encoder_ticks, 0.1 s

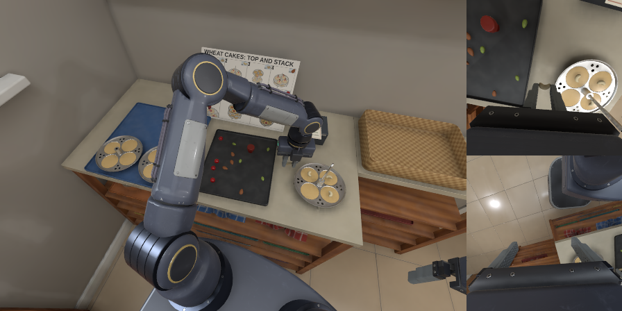R joints 8 -20 -3 126 -22 71 -4, 243 -315 266, 0 0 -100, 0 100 0, 110. L joints -2 53 26 87 -47 61 -107, 507 50 103, 1 0 -100, 38 -93 0, 24. Torso joints 515. Base. Head 27 54. Camera 37 33 739, 52 27 -81, 45 -89 0
2136,1824,2018,3483,1800,2859,2007,110,2020,2657,2347,3038,1509,2740,828,24,515,0,0,2048,2355,2662

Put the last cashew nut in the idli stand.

2136,1824,2018,3482,1800,2858,2007,110,1946,2685,2354,3050,1508,2735,883,19,515,0,0,2048,2355,2662
